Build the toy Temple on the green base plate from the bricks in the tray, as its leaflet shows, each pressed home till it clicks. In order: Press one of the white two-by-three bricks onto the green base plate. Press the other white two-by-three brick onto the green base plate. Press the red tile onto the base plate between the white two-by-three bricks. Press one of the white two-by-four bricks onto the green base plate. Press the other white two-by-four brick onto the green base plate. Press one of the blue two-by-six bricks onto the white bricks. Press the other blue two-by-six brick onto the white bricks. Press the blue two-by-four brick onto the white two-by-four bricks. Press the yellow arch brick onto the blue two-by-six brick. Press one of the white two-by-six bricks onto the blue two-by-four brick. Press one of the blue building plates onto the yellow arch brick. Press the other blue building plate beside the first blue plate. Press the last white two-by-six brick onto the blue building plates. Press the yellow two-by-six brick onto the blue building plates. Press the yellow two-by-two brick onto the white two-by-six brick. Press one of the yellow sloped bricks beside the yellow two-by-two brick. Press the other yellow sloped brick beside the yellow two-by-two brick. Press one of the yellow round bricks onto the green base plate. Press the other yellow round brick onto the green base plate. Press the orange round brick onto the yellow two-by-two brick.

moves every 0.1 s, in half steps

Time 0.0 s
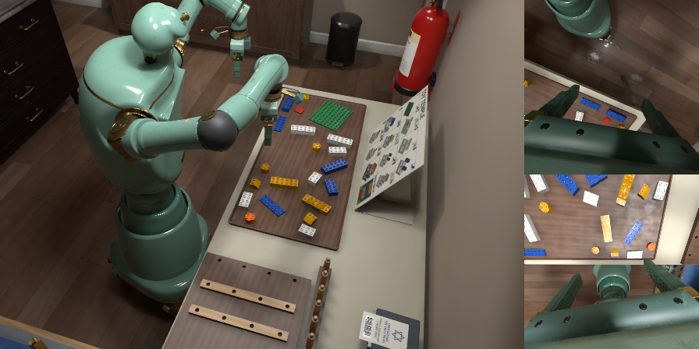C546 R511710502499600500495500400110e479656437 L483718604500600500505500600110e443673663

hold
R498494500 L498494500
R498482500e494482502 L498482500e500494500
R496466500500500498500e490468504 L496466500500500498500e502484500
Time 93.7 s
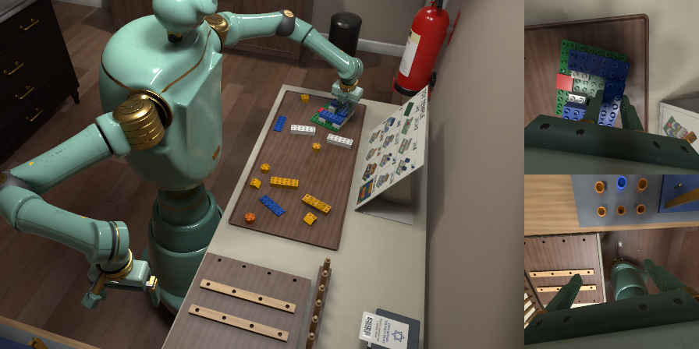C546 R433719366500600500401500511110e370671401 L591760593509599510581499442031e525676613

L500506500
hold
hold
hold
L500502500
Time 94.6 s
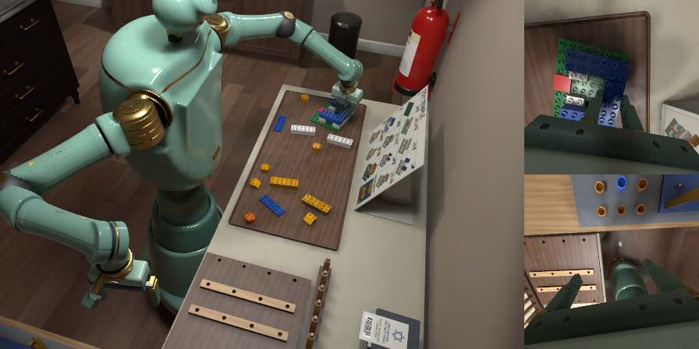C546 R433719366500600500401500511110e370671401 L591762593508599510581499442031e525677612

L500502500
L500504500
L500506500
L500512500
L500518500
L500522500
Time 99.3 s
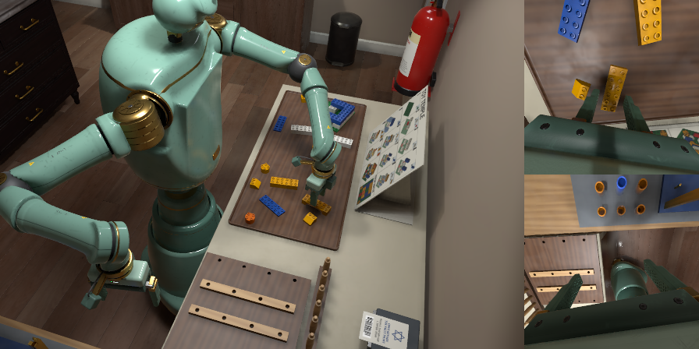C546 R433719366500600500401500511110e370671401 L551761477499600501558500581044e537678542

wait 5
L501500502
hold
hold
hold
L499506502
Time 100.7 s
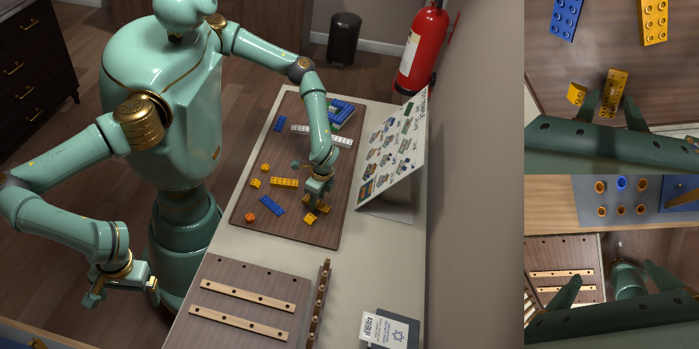C546 R433719366500600500401500511110e370671401 L551766477500600500558500582044e536681542

L500518500
hold
L498502501
L500500500498500501460
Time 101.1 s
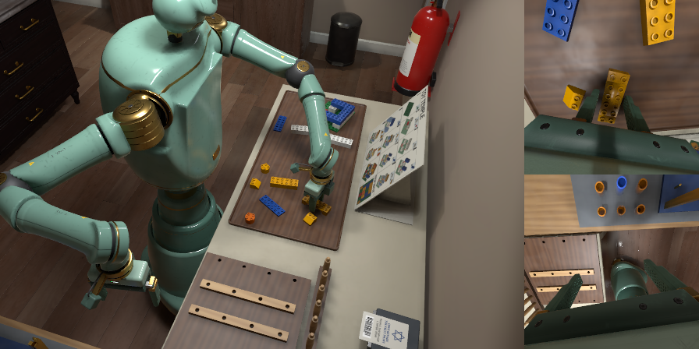C546 R433719366500600500401500511110e370671401 L551769477500600500558500582044e536683541

L500500500498500501460
L500498500500500500469
hold
L498496501
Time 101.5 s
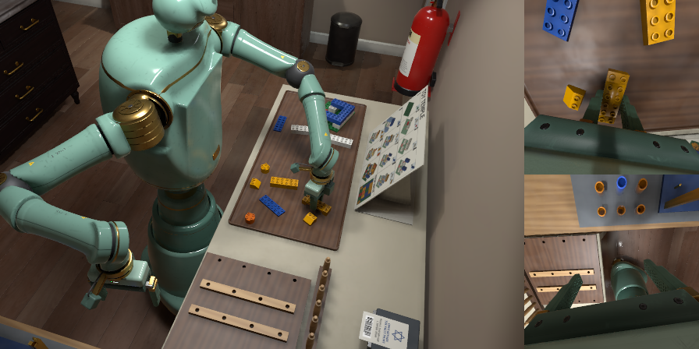C546 R433719366500600500401500511110e370671401 L551769477500600500558500582031e536683542

L498486501
L501470502
L503452512500506500500
L505442526500514500500
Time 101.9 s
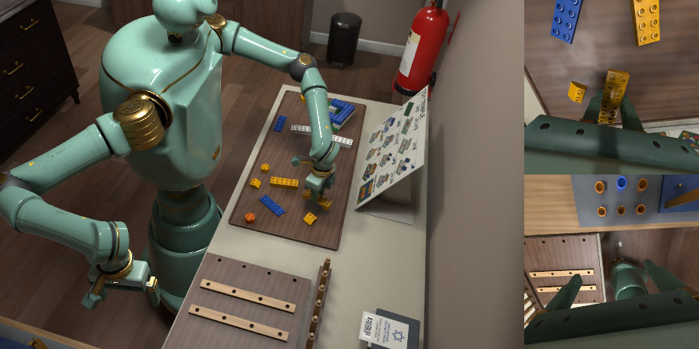C546 R433719366500600501401500511110e370671401 L551761479501600499560500580031e537679544

L511456557501522502500
L517476587501532502500
L521488600501536502500
L522492604502536501500
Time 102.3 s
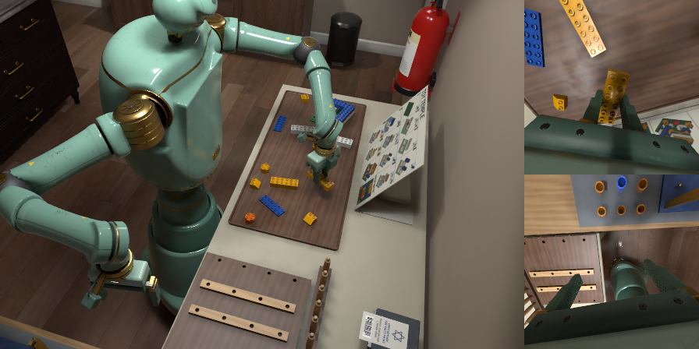C546 R433719366500600501401500511110e370671401 L555756494501600499575500566031e541674562

L520494604502536501500e500488591
L519494602502536501500
L519494602502536501500
L522494604501536502500
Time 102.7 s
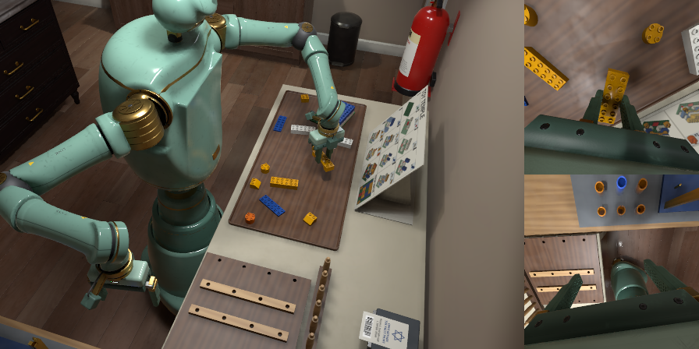C546 R433719366500600501401500511110e370671401 L560755520500600499592500540031e540672582

L522494604501536502500
L519494602502536501500
L519494601502536499500
L521494600500534500500
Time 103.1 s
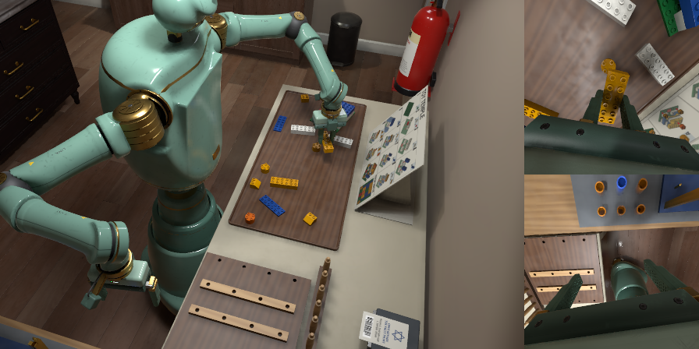C546 R433719366500600501401500511110e370671401 L565753542500600499599500513031e534672600

L521494602501534502500
L521494602502536501500
L519494601502536499500
L519494601500536500500
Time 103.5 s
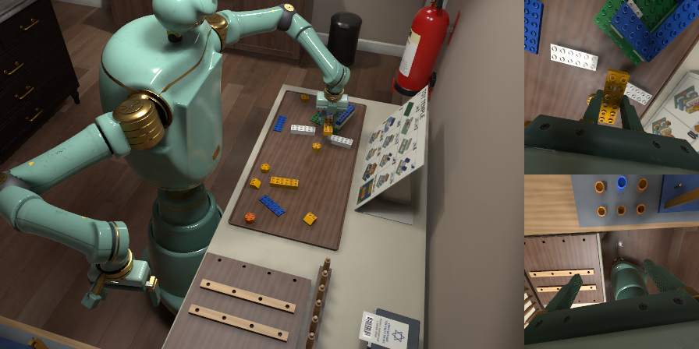C546 R433719366500600501401500511110e370671401 L569752564500600500599500486031e525671614

L521496602500536500500
L521496600500536500500e470488535
L519498601500536500500e473490530
L520498598500536500500
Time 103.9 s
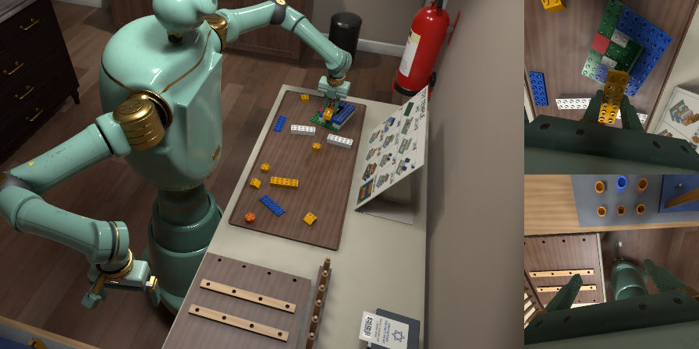C546 R433719366500600501401500511110e370671401 L574752586500600499592500460031e518670622

L518502590502532499500
L515506577502528499500
L510514551502520499500
L505520528500512500500
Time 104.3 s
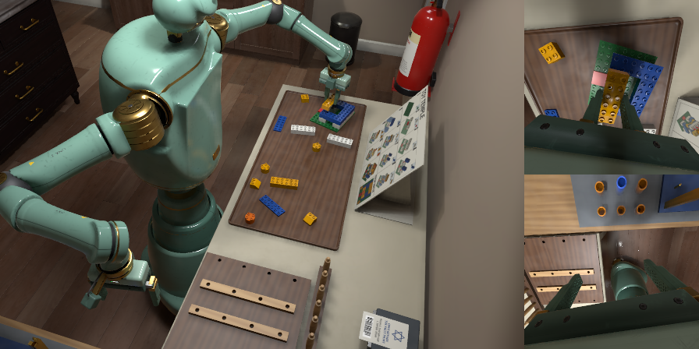C546 R433719366500600500401500511110e370671401 L577754601500600500583500444031e514671625

L503512510500506500500
hold
hold
L500500500
hold
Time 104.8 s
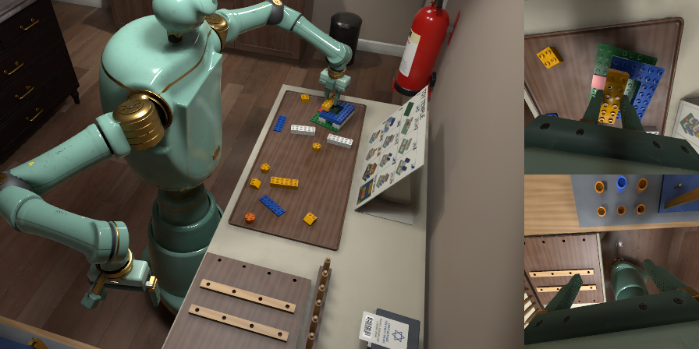C546 R433719366500600500401500511110e370671401 L577755602500600500582500442031e514671625

L502502499
L504508501
L504510501498500499500
L501508502
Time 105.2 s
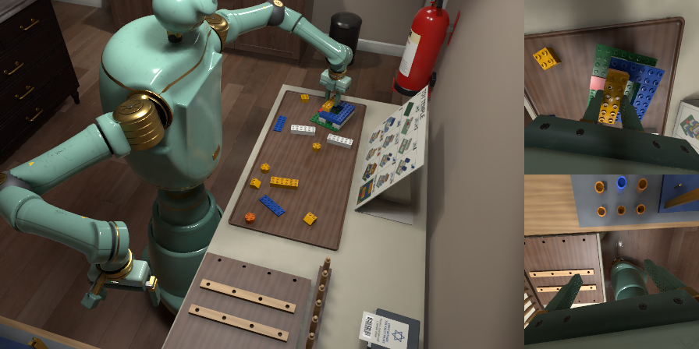C546 R433719366500600500401500511110e370671401 L578756602500600499582500442031e515672624

L499506502
hold
L500502500
L500504500
L500508500
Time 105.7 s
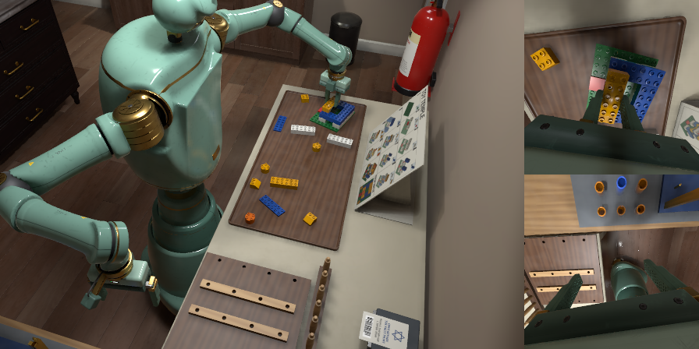C546 R433719366500600500401500511110e370671401 L578758602500600498582499442031e515672624

L500512500
L500514500
L500514500
L500514500
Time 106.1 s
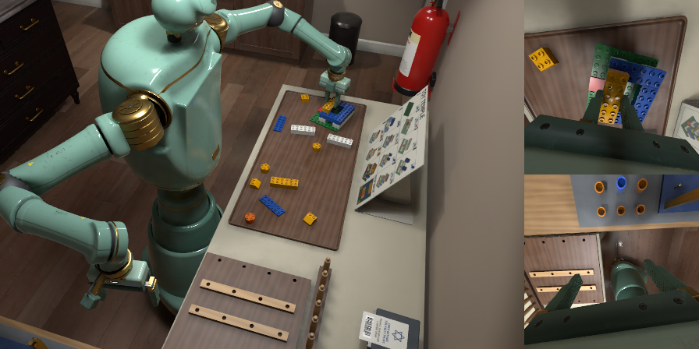C546 R433719366501600501401500511110e370671401 L578758602501600498582499442031e515673624

hold
L500512500
L500506500
L500502500
hold
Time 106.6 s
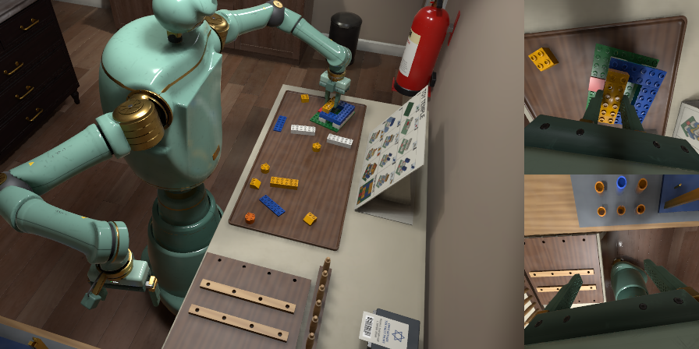C546 R433719366500600500401500511110e370671401 L578758602501600498582498442031e515673624

hold
hold
L499502498501500502513
hold
hold
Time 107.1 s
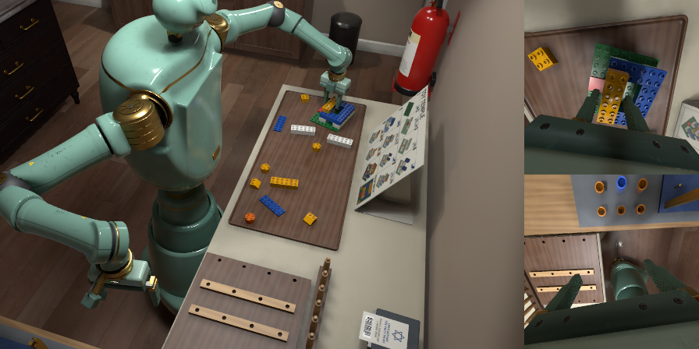C546 R433719366500600500401500511110e370671401 L578759602500600498582499442044e515673624

L498500501
L498492501
L500480500
L501468498500504500500
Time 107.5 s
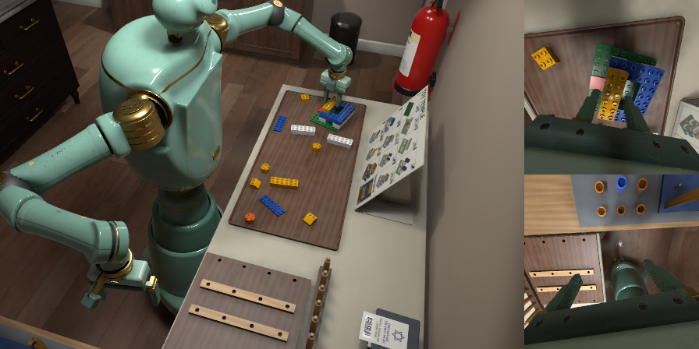C546 R433719366500600500401500511110e370671401 L578756601500600498581499442044e515672624

L500458492500512500500
L501460481500520500500
L504474468500530500500
L504488460500534500500
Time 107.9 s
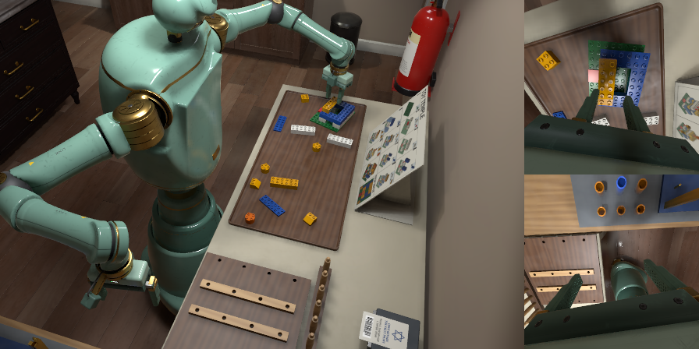C546 R433719366500600500401500511110e370671401 L578749598500600498572499431044e515670625

L505494455502536499500
L505498455500536500500
L505500455500536500500
L503502456500534500500e520498480
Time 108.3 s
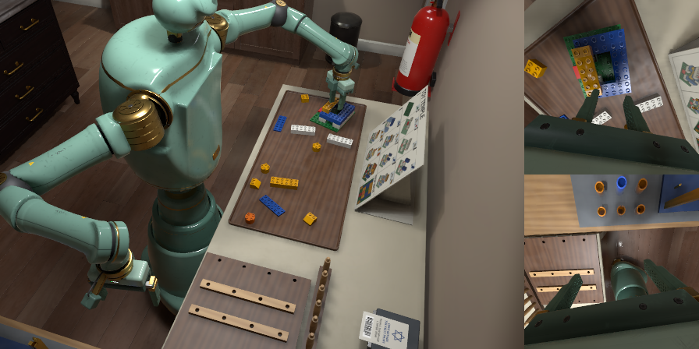C546 R433719366500600500401500511110e370671401 L579748588500600499550499414044e518671621

L503504456501534502500
L505506457500536500500
L505510457500536500500
L505508455500534500500
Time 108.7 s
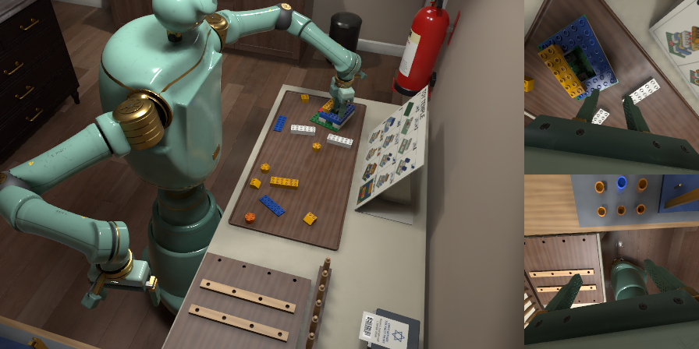C546 R433719366500600500401500511110e370671401 L580750578499600499525500403044e523672616

L503510458500534500500
L503512458500536500500
L503514458500536500500
L504514460500534500500
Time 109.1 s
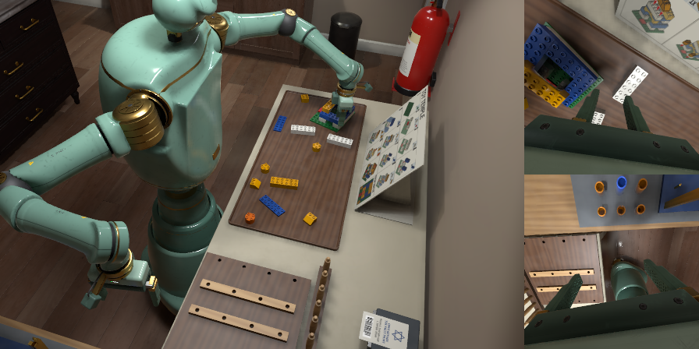C546 R433719366500600500401500511110e370671401 L581753567499600500495500400044e527674611

L504516460500534500500
L504520462499536498500
L503526466499536498500
L502528477500530500500
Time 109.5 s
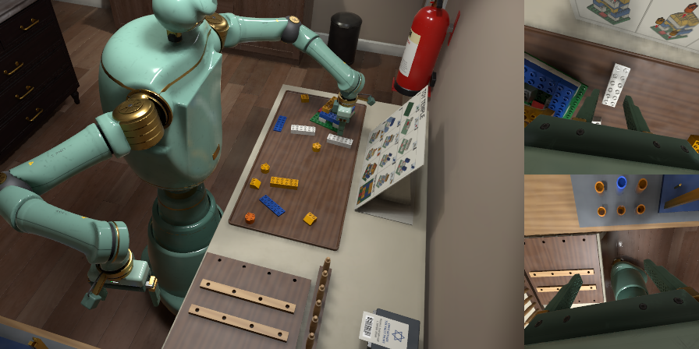C546 R433719366500600500401500511110e370671401 L582758559500600500469500405044e530678605

L501528489500518500500
L501520496499508498500
L500510500
hold
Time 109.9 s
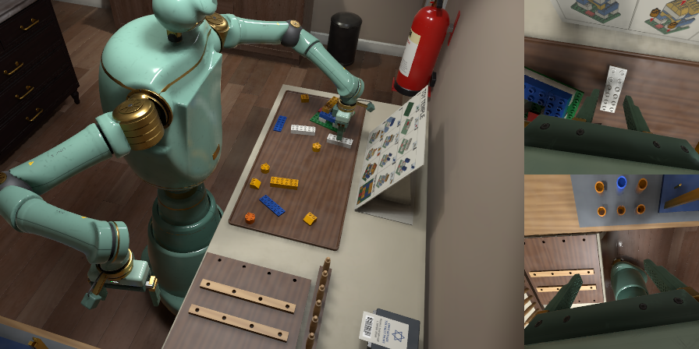C546 R433719366500600500401500511110e370671401 L582762559500600500463500407044e530681603

L498498501500500500500
hold
L500504500
L502510499
L501518498
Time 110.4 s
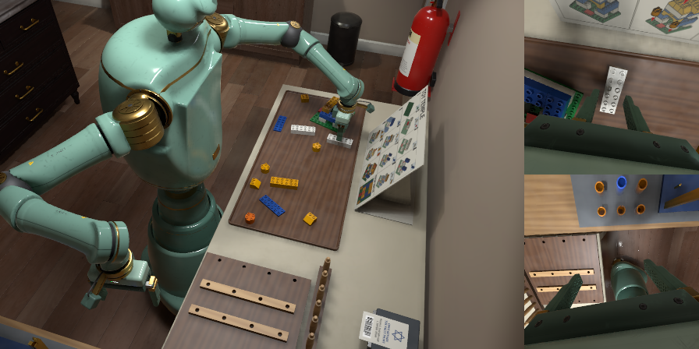C546 R433719366500600500401500511110e370671401 L582763558500600500463500407044e530681602

L502528499
L501528502
L500520500e504502493
L500512500e505500495
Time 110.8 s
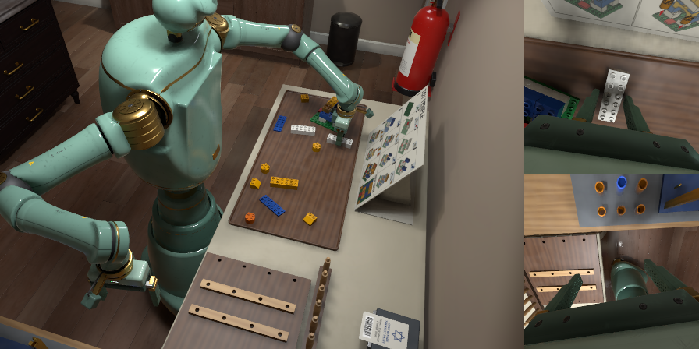C546 R433719366500600500401500511110e370671401 L582769558500600500463500407044e531684600

L500504500
hold
hold
L500500500500500500460
L500500500500500500460
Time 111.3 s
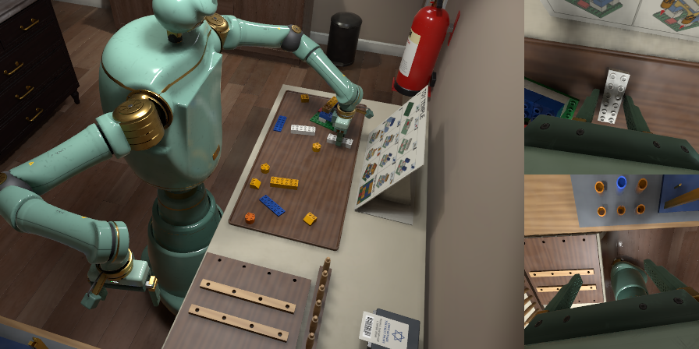C546 R433719366500600500401500511110e370671401 L582769558500600500463500407042e531684600

L500498500500500500460
L498498501500500500490
L498492501500500500490
L500482500500500500490
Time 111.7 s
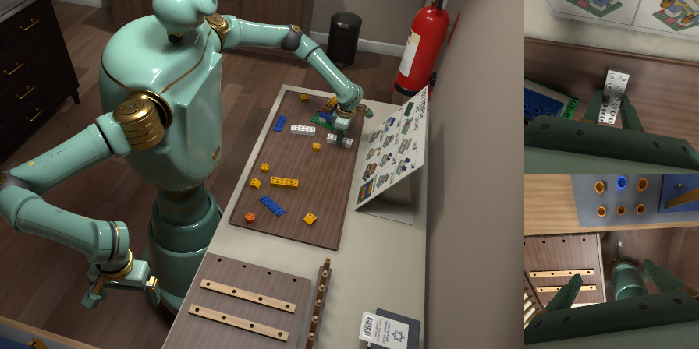C546 R433719366500600500401500511110e370671401 L582769558500600500463500407031e531683600

L500462500
L501442502500498500500
L501438504501490502500
L500452506501476502500
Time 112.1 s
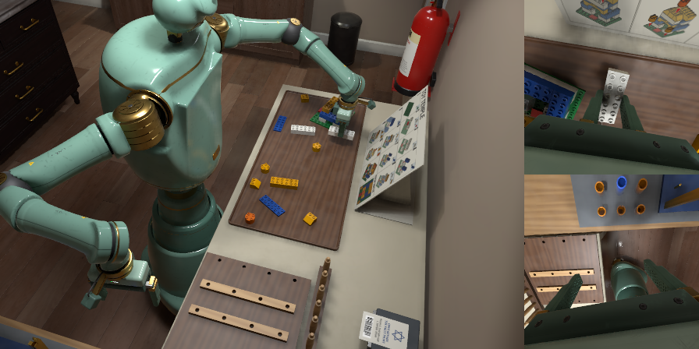C546 R433719366500600500401500511110e370671401 L583758559500600500466500406031e531678604

L501464512500468500500
L506474521500464500500
L505482528500464500500
L507486533500464500500
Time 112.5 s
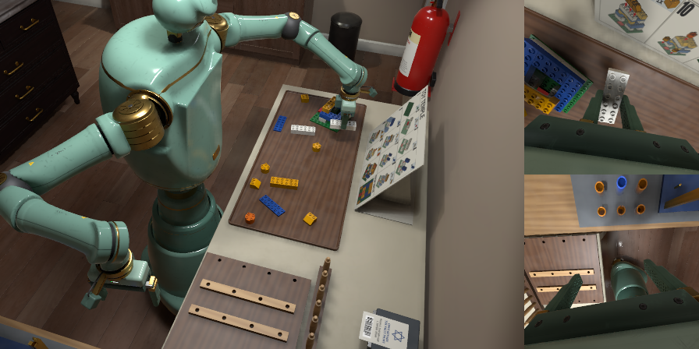C546 R433719366500600500401500511110e370671401 L584752563500600500492500400031e530675607

L507490535500466500500
L507492535500466500500
L507494535500464500500
L507494535500464500500
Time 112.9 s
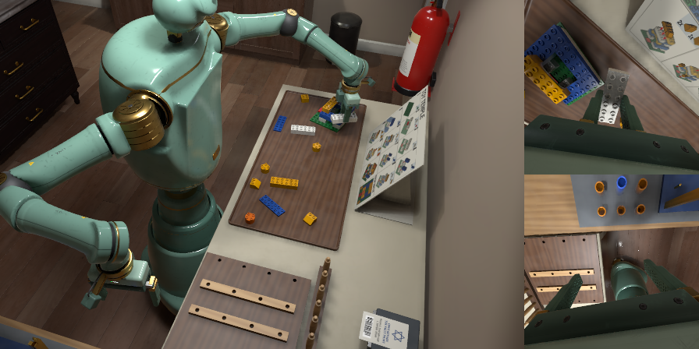C546 R433719366500600500401500511110e370671401 L585750570500600500515500401031e528674610

L508494537500464500500e494488510
L508492537500466500500
L509492535501466498500
L507494535502464499500
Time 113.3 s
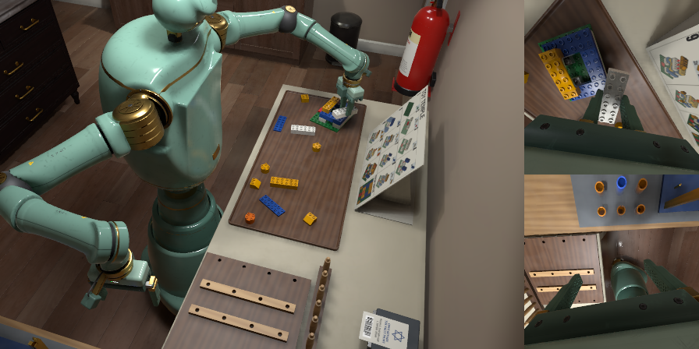C546 R433719366500600500401500511110e370671401 L587749579500600500544500410031e526672612

L507494535500464500500
L507494535500464500500
L507496535500466500500
L507500535499466498500
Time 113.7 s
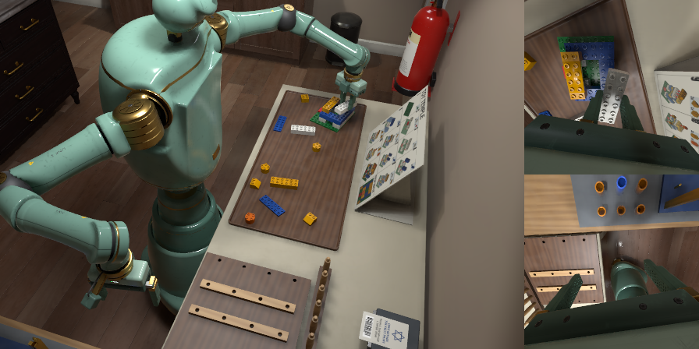C546 R433719366500600500401500511110e370671401 L589748586499600500567500426031e525671613

L507510533499468498500
L505522528500472500500
L504530515500480500500
L502530508
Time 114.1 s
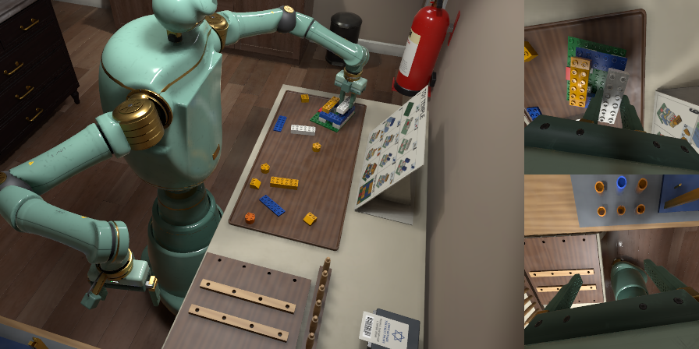C546 R433719366500600500401500511110e370671401 L591752592500600500581500442031e525673613

L501522502
hold
hold
hold
hold
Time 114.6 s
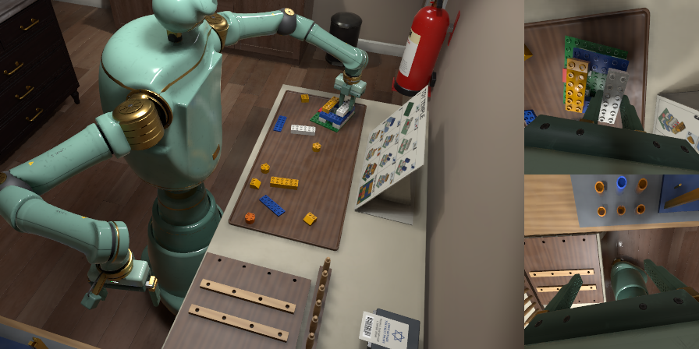C546 R433719366500600500401500511110e370671401 L591755592500600500581500442031e525675612

L500506500
L500512500
L499512498
L500506500
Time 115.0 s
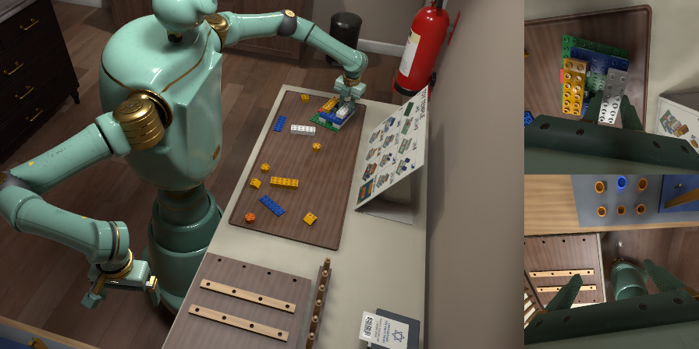C546 R433719366500600500401500511110e370671401 L591757592500600500581500442031e526676612

L501502502
L501504502
L500504500
L500506500
L500514500
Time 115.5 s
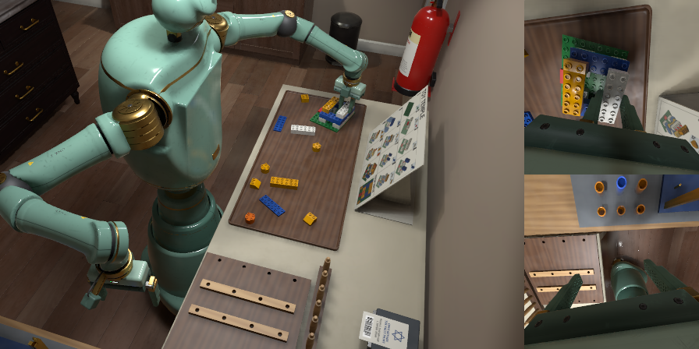C546 R433719366500600500401500511110e370671401 L591757592500600499581500442031e526676611

L500524500
L500530500
L500534500
hold
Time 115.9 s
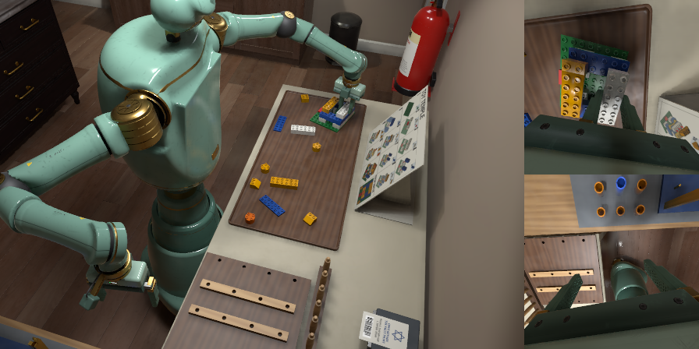C546 R433719366501600501401501511110e370671401 L591759592501600500581499442031e526677611

hold
L498510501
L500498500
L500496500e502490501
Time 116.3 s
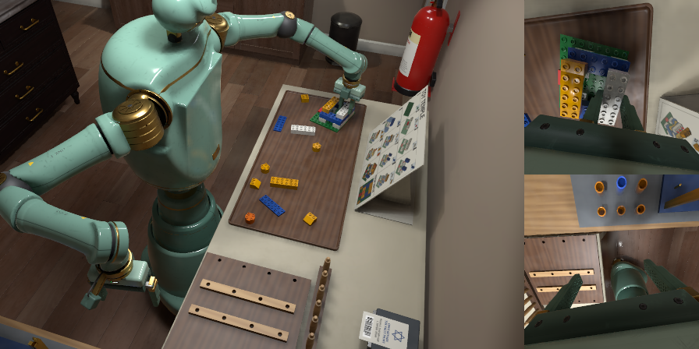C546 R433719366500600500401500511110e370671401 L591759592500600500581500442031e526677611

hold
hold
hold
hold
hold
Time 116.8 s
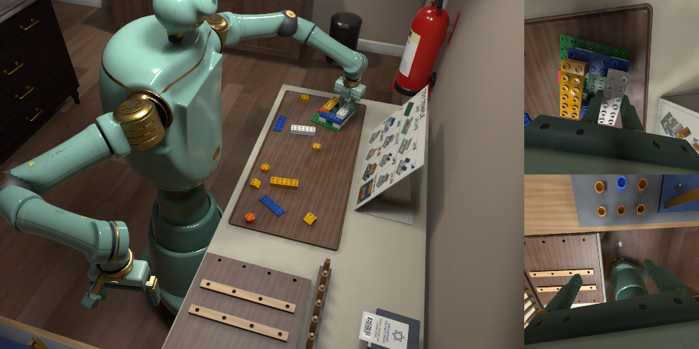C546 R433719366500600500401500511110e370671401 L591759592500600500581500442031e526676611

L499502498
L499510498
L498518501
L498524501
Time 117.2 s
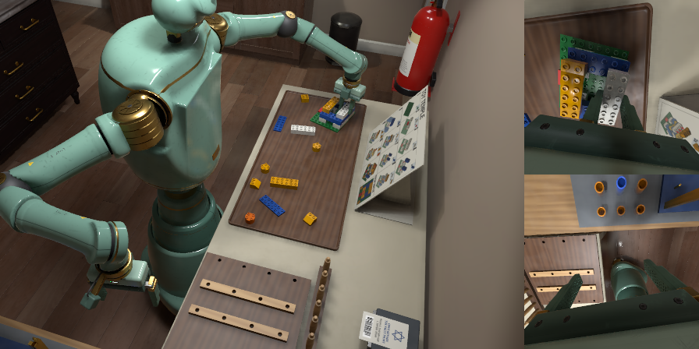C546 R433719366501600501401501511110e370671401 L591759592500600500581499442031e527676611

L498530501
L498532501
L498528501
L498516501
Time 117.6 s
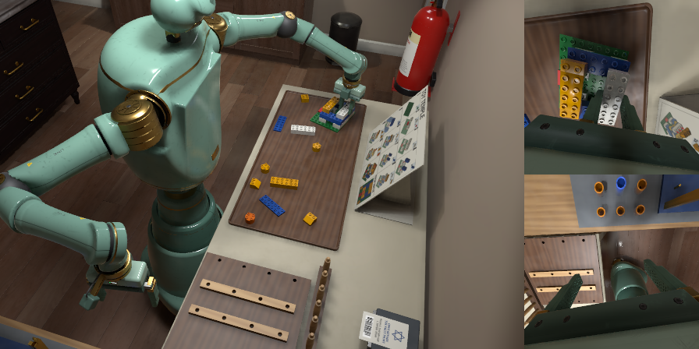C546 R432719366501600501401501511110e370671401 L591759592501600500581499442031e527677610

L498504501
L498500501
hold
hold
hold
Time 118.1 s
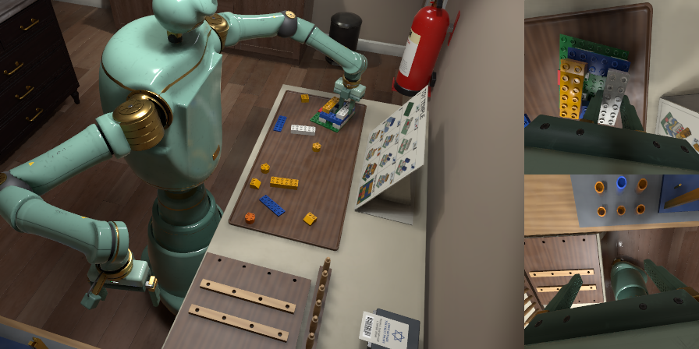C546 R433719366500600500401500511110e370671401 L591759592501600500581499442031e526676611

hold
hold
L498502499
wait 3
L498502501501500502513
hold
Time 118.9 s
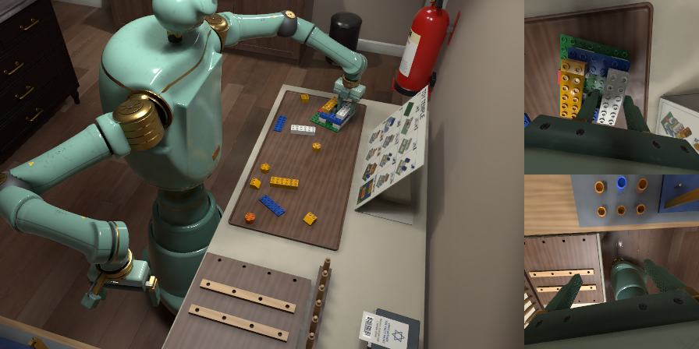C546 R433719366500600500401500511110e370671401 L591759592500600500581500442044e526676611

hold
hold
L500492500
L500478500
